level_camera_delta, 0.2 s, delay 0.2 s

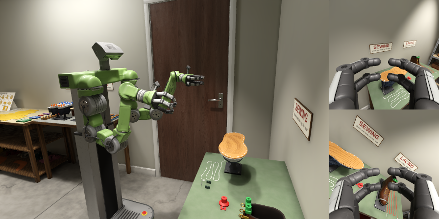R 36 204 862, 89 24 -38, -16 -62 -77, 14, tips 18 -15 130, 18 15 130, -18 15 130, -18 -15 130. L 228 154 1302, 63 9 -77, -78 0 -63, 14, tips 18 15 131, 18 -15 131, -18 -15 131, -18 15 131. Base. Camera 1444, -1 24 97, 100 5 0

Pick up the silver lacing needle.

R500528500500500500501t500500500i500499500m500499500r500501500 L500528500500500500499t500500500i500500500m500500500r500500500 B500500500
